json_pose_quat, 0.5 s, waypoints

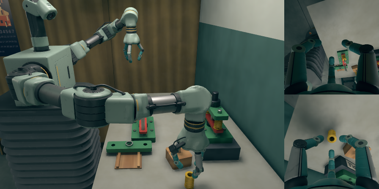R 612 -378 83, 0 0 -100, -17 98 0, 48, tips 0 -32 146, 27 16 147, -28 16 146. L 403 311 290, 0 0 -100, 96 29 0, 62, tips 0 39 146, 34 -19 146, -34 -20 147. Base. Camera 464 -913 563, -1 92 -38, 100 0 -3
{"right": {"position": [0.612, -0.378, 0.083], "rotation": [0.000, 0.087, -0.996, -0.001], "gripper": 0.048, "thumb": [0.000, -0.032, 0.146], "index": [0.027, 0.016, 0.147], "middle": [-0.028, 0.016, 0.146]}, "left": {"position": [0.403, 0.311, 0.290], "rotation": [0.000, 0.597, 0.802, 0.000], "gripper": 0.062, "thumb": [0.000, 0.039, 0.146], "index": [0.034, -0.019, 0.146], "middle": [-0.034, -0.020, 0.147]}, "base": [0.000, 0.000, 0.000]}

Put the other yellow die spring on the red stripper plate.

{"right": {"position": [0.612, -0.377, 0.047], "rotation": [-0.001, 0.087, -0.996, 0.001], "index": [0.028, 0.016, 0.147], "middle": [-0.028, 0.016, 0.147]}, "left": {"index": [0.034, -0.020, 0.147]}}
